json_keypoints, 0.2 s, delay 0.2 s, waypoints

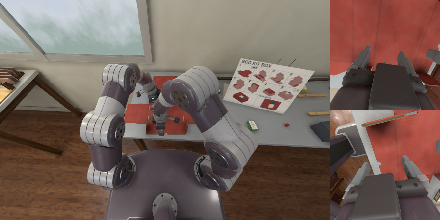R 319 23 59, 6 -1 -100, 100 -1 6, 94. L 502 45 63, -1 -30 -95, -100 1 1, 80. Base. Head 0 57. Camera 12 0 720, 54 0 -84, 0 -100 0
{"right": {"points": [311.2, 24.2, 178.8, 262.1, 24.0, 55.4, 375.8, 22.6, 62.8]}, "left": {"points": [503.4, 81.0, 176.9, 451.9, 45.1, 63.1, 551.8, 44.1, 62.1]}, "base": [0.0, 0.0, 0.000], "head": [0.001, 0.995]}

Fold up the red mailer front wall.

{"right": {"points": [313.2, 23.9, 177.9, 263.8, 24.5, 54.6, 377.5, 22.6, 61.7]}, "left": {"points": [504.4, 81.2, 175.9, 446.0, 44.9, 62.3, 560.0, 44.4, 61.0]}}
